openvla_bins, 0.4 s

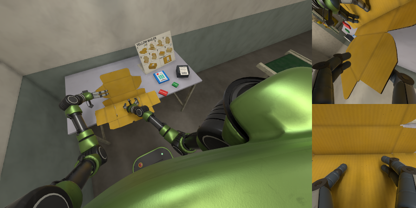R -228 -16 932, -30 -43 85, 91 -40 12, 80, tips 0 -49 145, 12 48 147, -12 48 147. L -394 -90 790, 70 -33 63, -71 -16 69, 58, tips 0 37 146, 12 -38 146, -12 -38 146. Base. Camera 821, 0 -50 -87

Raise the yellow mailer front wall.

128 128 128 128 128 128 168 128 128 128 128 128 128 128 129 128 106 98 169 104 158 65 120 128 129 127 128 128 128 128 128 128 128 128 128
